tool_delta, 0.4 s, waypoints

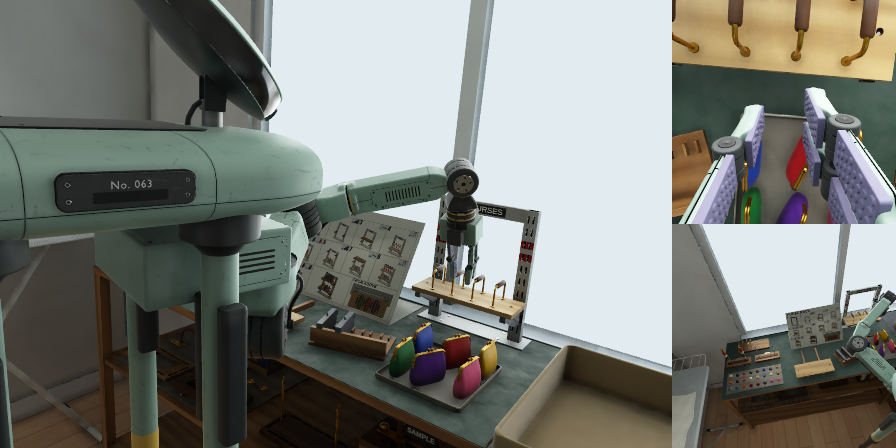R 322 369 1162, 19 95 27, 83 -1 -55, 29. Base. Camera 1354, 1 23 97, 100 -6 0

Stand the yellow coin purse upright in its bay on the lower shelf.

R402603557502496494500 B500500500
